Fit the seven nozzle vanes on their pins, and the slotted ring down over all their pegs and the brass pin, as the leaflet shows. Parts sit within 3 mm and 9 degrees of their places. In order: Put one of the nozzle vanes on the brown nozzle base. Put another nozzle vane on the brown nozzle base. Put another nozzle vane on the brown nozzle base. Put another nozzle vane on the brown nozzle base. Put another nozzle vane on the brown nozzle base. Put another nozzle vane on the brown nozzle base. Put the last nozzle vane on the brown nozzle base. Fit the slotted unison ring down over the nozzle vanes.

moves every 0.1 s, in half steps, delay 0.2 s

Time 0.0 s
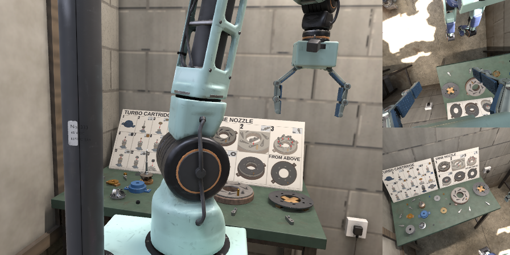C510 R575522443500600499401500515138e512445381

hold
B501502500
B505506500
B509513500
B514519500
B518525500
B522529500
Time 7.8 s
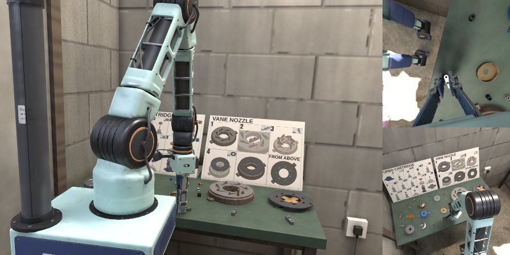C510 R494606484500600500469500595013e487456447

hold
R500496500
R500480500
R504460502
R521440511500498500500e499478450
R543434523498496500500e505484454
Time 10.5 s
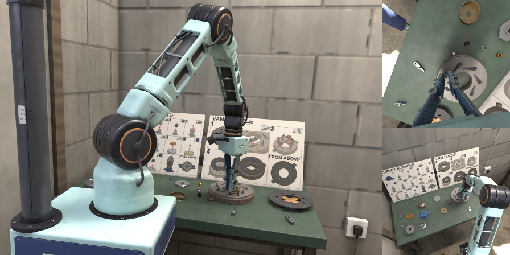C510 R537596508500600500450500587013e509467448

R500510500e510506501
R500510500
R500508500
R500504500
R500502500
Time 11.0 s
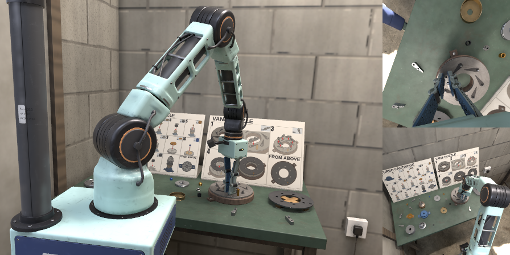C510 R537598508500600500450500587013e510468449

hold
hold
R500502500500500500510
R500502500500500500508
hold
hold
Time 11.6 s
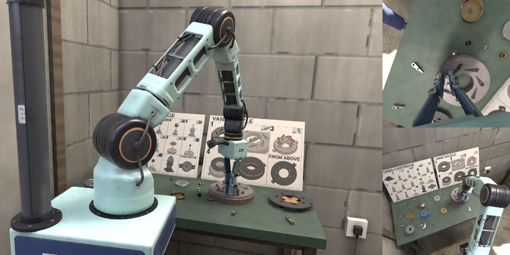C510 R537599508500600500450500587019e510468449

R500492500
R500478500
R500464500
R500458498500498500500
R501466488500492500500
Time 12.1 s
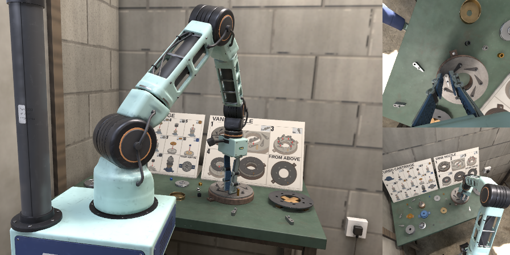C510 R537597508500600500450500587021e510467448

R504484472498482500500
R507500451498466500500
R510512429500448500500
R509522421500444500500
R508534431498450500500
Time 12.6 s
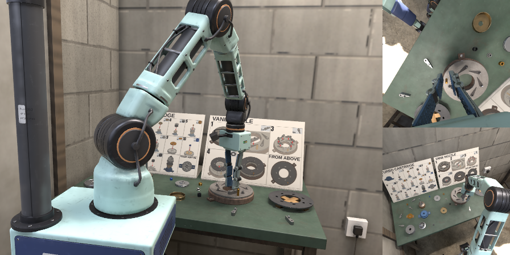C510 R538591501500600500434500575021e508463442

R505540452498464500500
R503536476500482500500
R501524490500494500500e518512499
hold
hold
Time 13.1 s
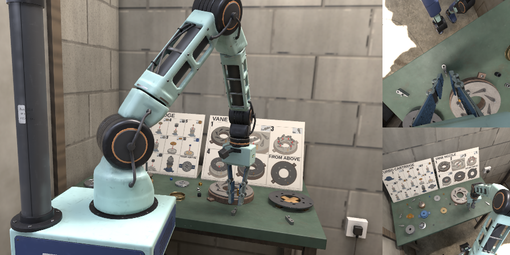C510 R539599487500600501413500549021e512462435

hold
R500500500
R500508498
R498520494
R496528494498498500500
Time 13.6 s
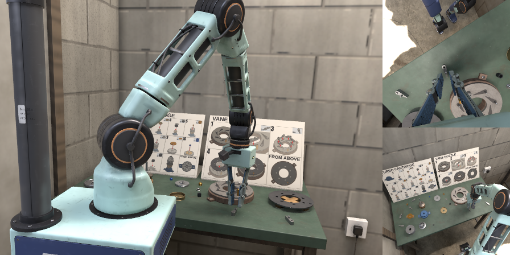C510 R539600487500600500413500549021e513463435

R498524496
R498518498500500500487
R500510498
hold
hold
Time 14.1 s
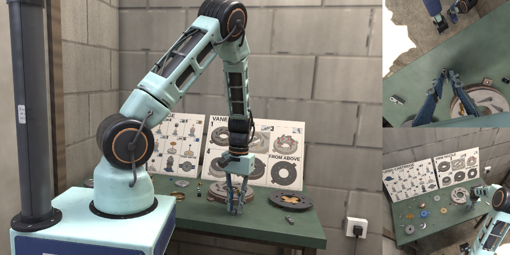C510 R538606486500600500413500549018e515466437

R500500500
hold
hold
R500500500500500500490
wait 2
R500480502500502500500
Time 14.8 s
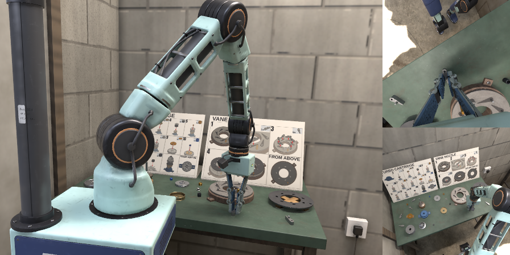C510 R539606486500600500413500549011e515466437

R498458506500508500500
R493440518500528500500
R490434535502550500500
R485448551500572500500
R484472561500588502500
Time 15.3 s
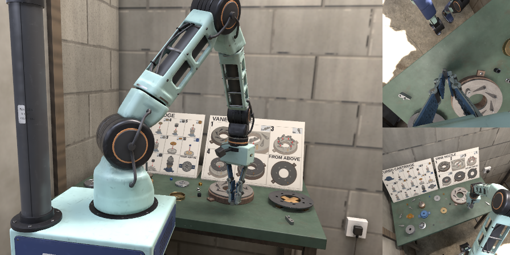C510 R538598488500600500418500557011e511462435

R482490567502596502500
R482498565502598500500e481512547
R482500563502594500500e483514547
R484502561502590500500e481516547
R487508549500572500500
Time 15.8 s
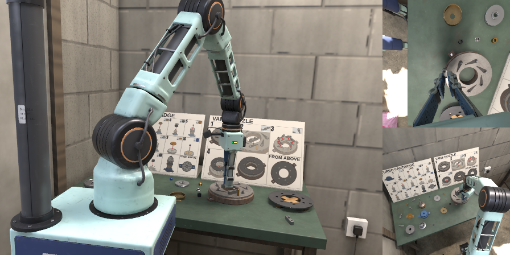C510 R534591503500600500484500599011e503461445

R490514533502550500500
R495514516502528500500
R500510506
R500506500
hold
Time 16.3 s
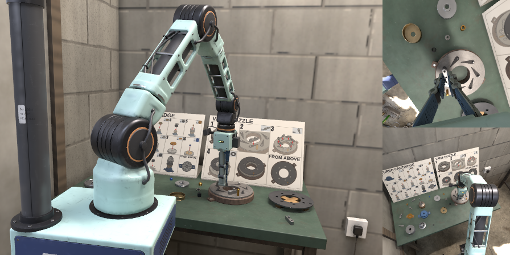C510 R531593515500600500541500591011e500465455

R500500500
hold
R500502500
R500504498
R500508498500498500500
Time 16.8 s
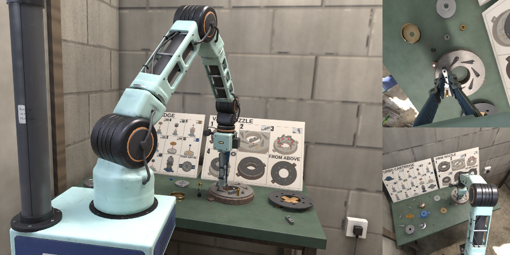C510 R531594515500600500541500591011e500466455

R500510498
R500512500
R500510500
R500510500
R500510500
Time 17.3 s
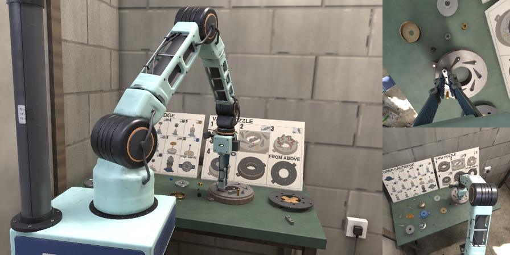C510 R531596514500600500540500591011e500467456

R500508500
R500506500
R500506500
hold
hold
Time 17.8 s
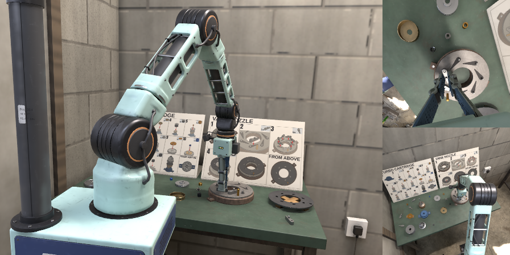C510 R531599514500600500540500591011e501468457

R500502500500500500510
hold
hold
hold
R500492500
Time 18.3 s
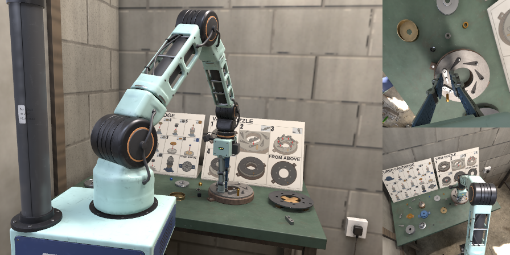C510 R531599514500600500540500591021e501468457

R500476500
R498464500
R494456498500502500500
R476464495500506500500
R449482489500510500500
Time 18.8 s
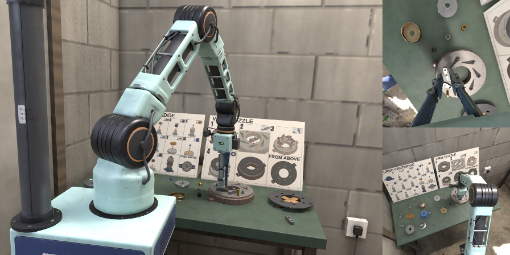C510 R531593514500600500541500591021e500466456

R417498487500516500500
R389500489500522500500
R371500492500526500500e443476491
R366500500498526502500e444482495
R366500512498526502500e442490505
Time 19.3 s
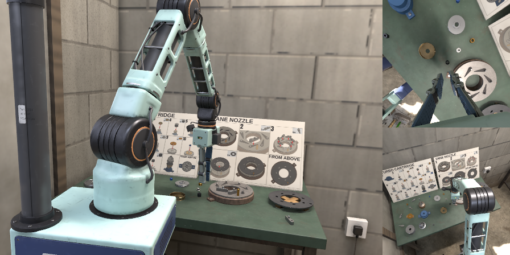C510 R514590512500600501551499586021e489459452

R367500524500526502500
R372500534500526502500
R377500548500526502500
R379500561500526502500
R386500571500526502500
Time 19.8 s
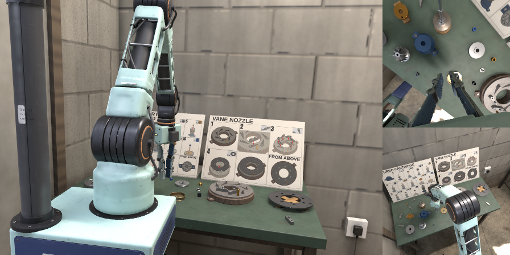C510 R478590517501600500571499571021e473457454

R395500580500526502500
R399500588500526502500
R409504594502526502500
R421512593502524502500e437562556
R441524578502518502500e433562546
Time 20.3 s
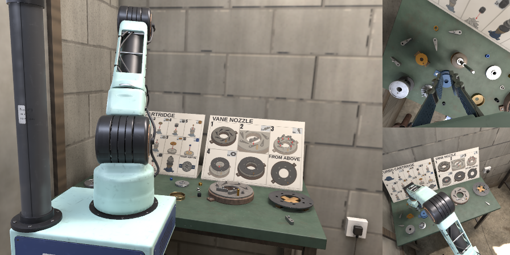C510 R448590537500600499586500551021e458466468

R459536555502510500500e446556535
R482540531502506500500e469540524
R495534512
R500522502
R500510498
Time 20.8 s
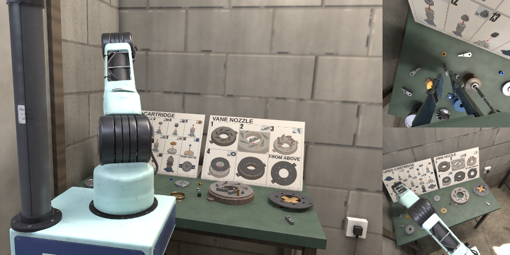C510 R434598555501600499593500537021e444482480

hold
hold
hold
hold
R500514504500498500500
R498528506500496500500
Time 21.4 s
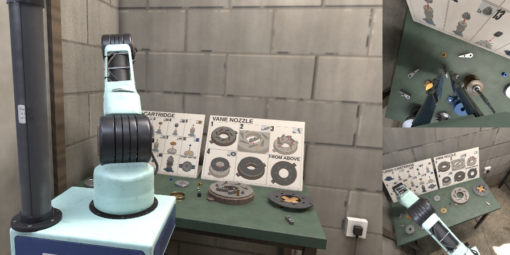C510 R434600555500600500593500538021e444483480

R498532506
R498524504502500500486
R500514502
R500506500
hold
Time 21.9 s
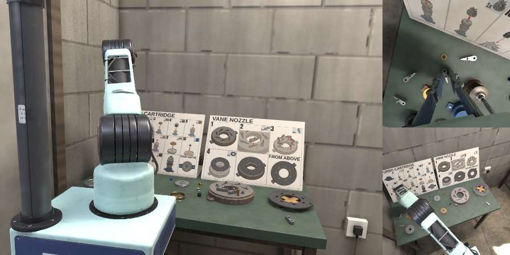C510 R434606556500600500592500539019e443486483

hold
hold
hold
R500474500
R504446502
R524422507
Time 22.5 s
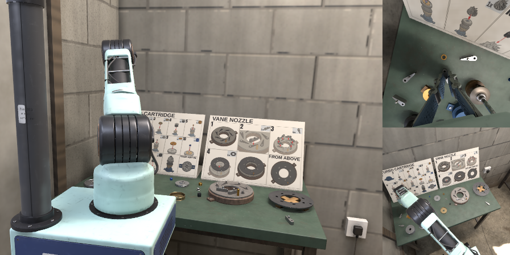C510 R434606556500600500592500539011e443486483

R549422513498502500500
R583446519498504500500
R611478519498504500500
R629496510500506500500
R632500498500506500500
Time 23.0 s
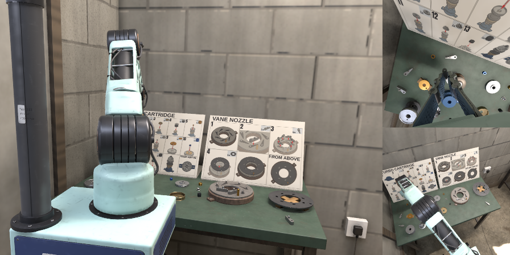C510 R444590558500600500593500538011e448479479

R631500482502506500500e566486494
R628500470500506500500
R626500456500506498500
R623500448500506498500
R619500439500506498500
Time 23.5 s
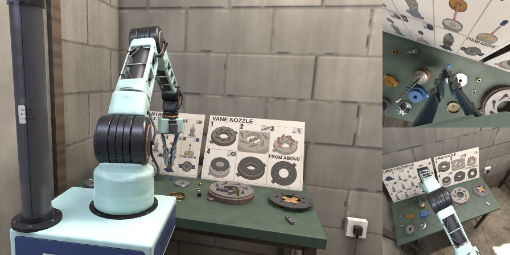C510 R482590555500600500595500532011e465477479

R616500431500506500500
R610500425500506500500
R606500424498506500500
R594508430498504498500
R579518441498504498500e543496483
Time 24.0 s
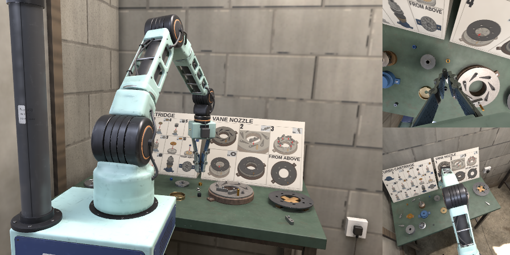C510 R513590536500600501596500527011e478470471

R552524461e534502492
R527522478e518506499
R510512493e504506502
Re500502502
hold
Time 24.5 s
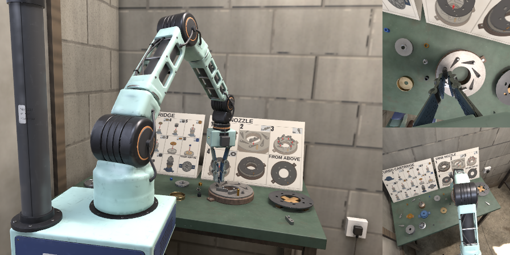C510 R528594525500600500597500525011e488469467

hold
R500502500
R500504498500496500500
R498508498500492500500
R498508498
R500506500
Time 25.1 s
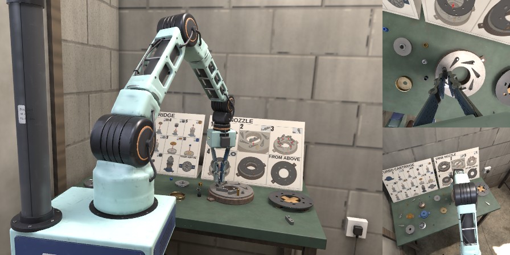C510 R529595525500600500597500526011e488470467

R500504500
R500506500
R500508500
R500510500
R500510500
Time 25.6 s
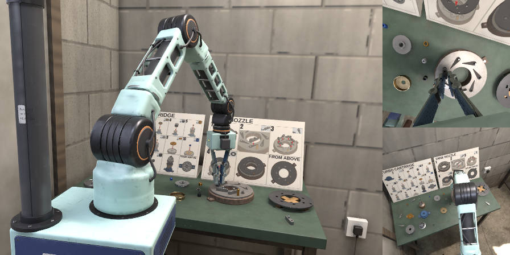C510 R528596524500600500596500528011e488470468

R500510500
R500508500
R500506500
hold
R500500500
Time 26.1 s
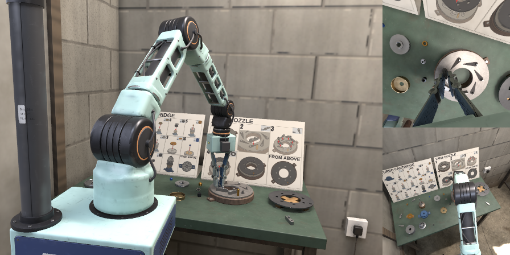C510 R528599524500600500596500528011e489472469

hold
hold
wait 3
R500500500500500500510
hold
hold
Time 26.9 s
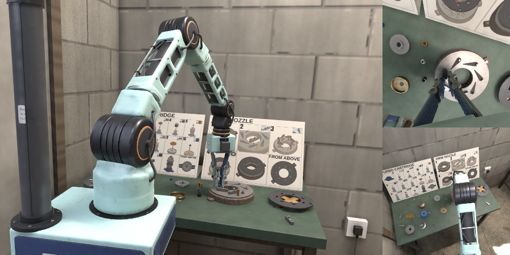C510 R528599524500600500596500528011e489472469

hold
hold
R500484500
R498460500
R480450497500490502500
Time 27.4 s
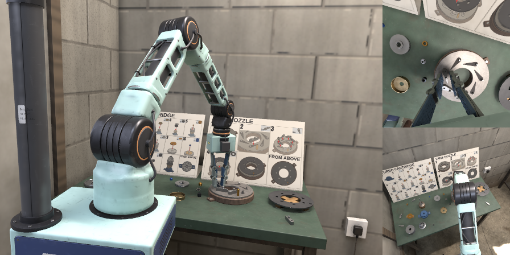C510 R528599524500600500596500528021e489472469

R458458497500480502500
R424476499498464502500
R394490500496450502500
R376498503496442504500
R368500506496438506500
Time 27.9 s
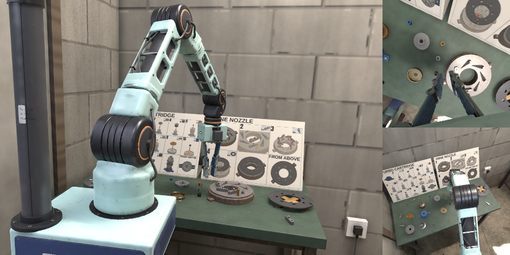C510 R519589524499600500591501542021e484465463

R366502510496436506500
R367502516498436506500
R367502520498436508500e479506511
R369500526498436508500e481512519
R370500532498436508500
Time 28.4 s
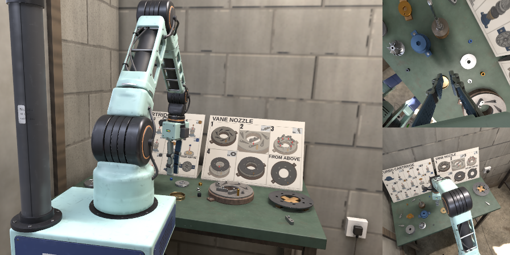C510 R481589527496600496547506588021e474462462

R370500536500438508500
R372500538501438510500
R374500544503436510500
R377500550503436510500
R377500554503438512500
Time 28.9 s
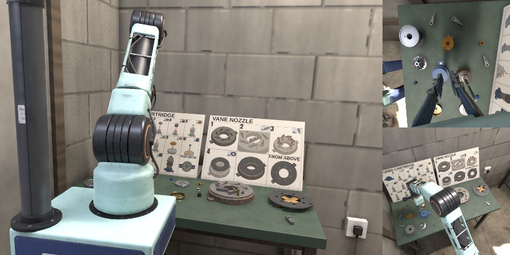C510 R446589537492599491488508599021e466468470

R385502553503442512500
R395506552505446510500
R420522543504458508500
R448542529502472506500
R475552516502486504500e493546524
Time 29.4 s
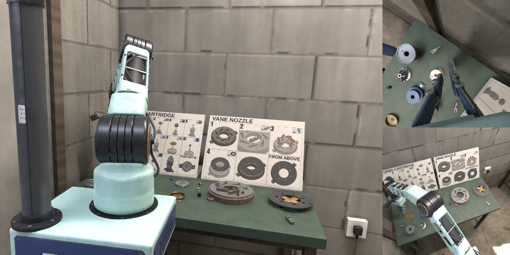C510 R415590551489599488438502578021e456484484

R492548506
R502528502
R502510500
hold
R500500500
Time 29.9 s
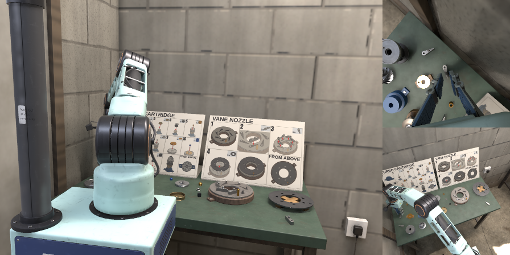C510 R411600554488598488431500572021e453495490

hold
R498510498
R494522494
R494526494
R496522498500500500486
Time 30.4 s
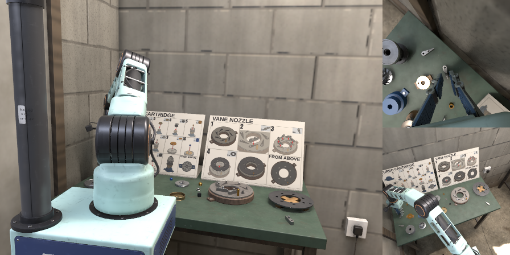C510 R410602554487598488431500572021e453495490

R498514500
R498508500
hold
hold
hold
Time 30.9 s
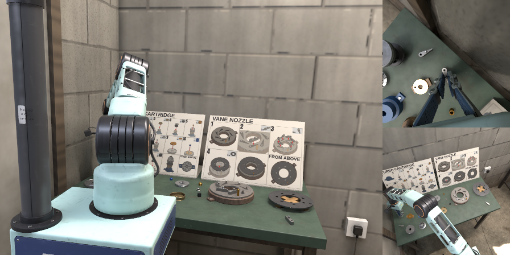C510 R409606553487598488431500572011e452497490

R500476498500500500496
R502446498
R510422495500494500500
R521422489500482500500
R549448477500460500500
R578478467498438498500
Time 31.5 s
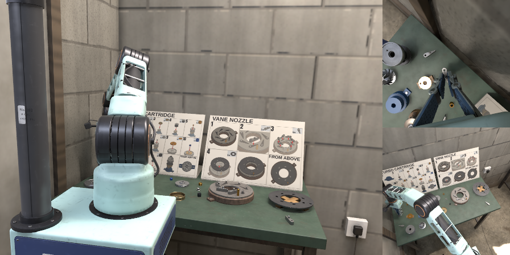C510 R410596553488599488430500571010e453491488

R606496458498420498500
R619498455498408498500e571470482
R630500456498400498500
R630500460498400498500
R630500464498400498500
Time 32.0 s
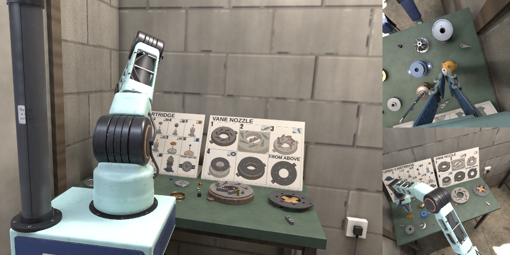C510 R432589543497599484402500518010e466481482

R632500468498400498500
R635502474498400498500
R633500478498400498500e569480456
R633500482498400498500e573484452
R634500488498400498500e573486448
